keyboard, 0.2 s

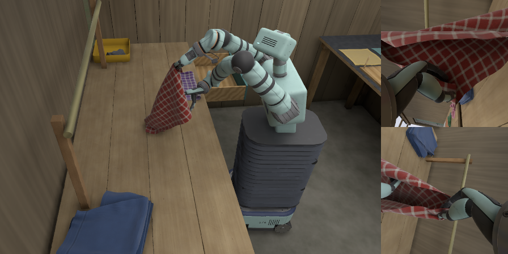R -35 670 1175, -53 71 47, -66 0 -75, 0, tips 10 35 105, 18 39 104, 3 41 107. L 10 855 1120, -23 70 -68, 87 46 19, 34, tips 13 -16 104, 18 -63 105, 3 -63 105. Base. Camera 1893, 2 66 75, 100 -4 0

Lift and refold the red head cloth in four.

L> d3 s4 q3 x1
